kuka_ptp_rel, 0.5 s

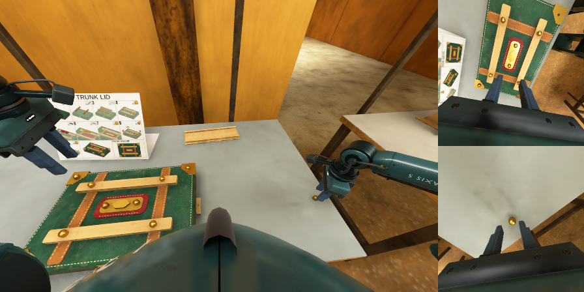R joints 62 77 -85 112 -105 74 -28, 366 -370 50, -1 -1 -100, 91 -41 -1, 34. L joints 131 82 -107 128 -71 105 -32, 308 333 304, 0 0 -100, -98 -17 0, 35. Torso joints 417. Base. Head 0 45. Camera 111 0 547, 71 0 -71, 0 -100 0

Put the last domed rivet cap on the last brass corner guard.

R: PTP_REL {A1 -2.75, A2 -1.83, A3 -1.30, A4 -3.06, A5 -2.07, A6 -3.63, A7 -0.35}
